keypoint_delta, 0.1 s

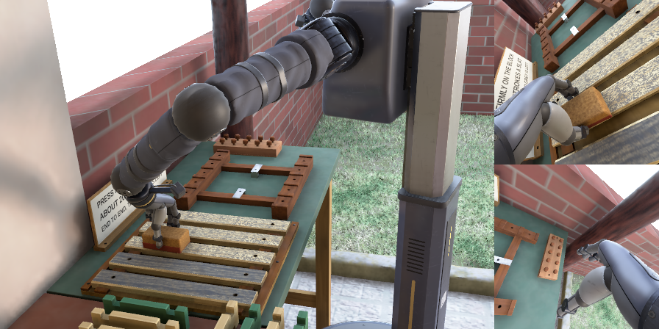R 111 407 1679, 0 100 0, -83 0 55, 96, tips 15 -12 123, 21 106 124, 4 106 125, -13 107 122, -28 104 102. L -226 650 1119, -1 100 0, -29 0 -96, 48, tips 12 -14 124, 24 -76 125, 7 -77 125, -10 -43 56, -22 -42 51. Base. Camera 691, -2 39 92, 100 5 0

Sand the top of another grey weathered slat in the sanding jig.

R500500500499500500499499500 L609506466507500515499500486t507456486i498521495m499522493r500501500l500500500 B500500500
